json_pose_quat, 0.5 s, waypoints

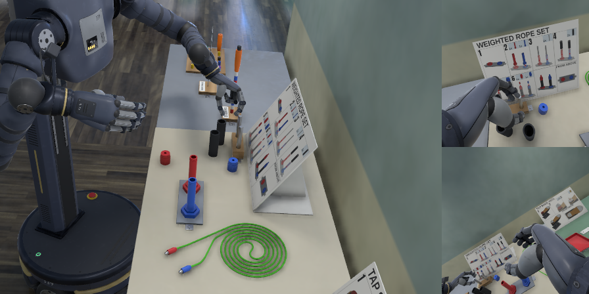R 456 -378 452, 25 89 -39, 97 -25 5, 49, tips 15 15 124, 21 79 126, 4 79 125, -12 80 122, -27 82 110. L 545 141 174, 21 -40 -89, -88 -47 0, 32, tips 15 -24 124, 24 -70 125, 6 -72 125, -10 -40 66, -22 -39 59. Base. Camera 930 -1209 1024, -23 78 -58, 93 34 9
{"right": {"position": [0.456, -0.378, 0.452], "rotation": [0.323, -0.651, -0.520, -0.450], "gripper": 0.049, "thumb": [0.015, 0.015, 0.124], "index": [0.021, 0.079, 0.126], "middle": [0.004, 0.079, 0.125], "ring": [-0.012, 0.080, 0.122], "little": [-0.027, 0.082, 0.110]}, "left": {"position": [0.545, 0.141, 0.174], "rotation": [0.118, 0.835, -0.500, 0.198], "gripper": 0.032, "thumb": [0.015, -0.024, 0.124], "index": [0.024, -0.070, 0.125], "middle": [0.006, -0.072, 0.125], "ring": [-0.010, -0.040, 0.066], "little": [-0.022, -0.039, 0.059]}, "base": [0.000, 0.000, 0.000]}

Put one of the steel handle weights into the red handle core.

{"right": {"gripper": 0.050, "thumb": [0.015, 0.014, 0.124], "index": [0.021, 0.079, 0.125]}, "left": {"position": [0.555, 0.225, 0.149], "rotation": [0.097, 0.882, -0.412, 0.205], "thumb": [0.015, -0.023, 0.124], "index": [0.024, -0.069, 0.125], "middle": [0.006, -0.070, 0.125], "ring": [-0.010, -0.040, 0.065], "little": [-0.021, -0.039, 0.059]}}
